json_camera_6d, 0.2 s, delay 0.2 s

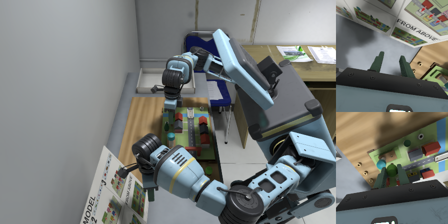R 17 30 1246, 0 80 60, 20 -58 79, 29. L -60 275 951, 1 80 60, -15 -59 79, 43. Base. Camera 952, -1 -80 -60
{"right": {"position": [0.017, 0.030, 1.246], "rotation": [-0.979, -0.121, 0.162, 0.202, -0.584, 0.787], "gripper": 0.029}, "left": {"position": [-0.060, 0.275, 0.951], "rotation": [-0.989, 0.094, -0.113, -0.147, -0.593, 0.791], "gripper": 0.043}, "base": [0.000, 0.000, 0.000]}

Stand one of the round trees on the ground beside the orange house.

{"right": {"position": [0.000, -0.009, 1.337], "rotation": [-0.979, -0.116, 0.165, 0.202, -0.590, 0.782], "gripper": 0.024}, "left": {"position": [-0.060, 0.275, 0.951], "rotation": [-0.989, 0.094, -0.113, -0.147, -0.593, 0.792], "gripper": 0.043}, "base": [0.000, 0.000, 0.000]}
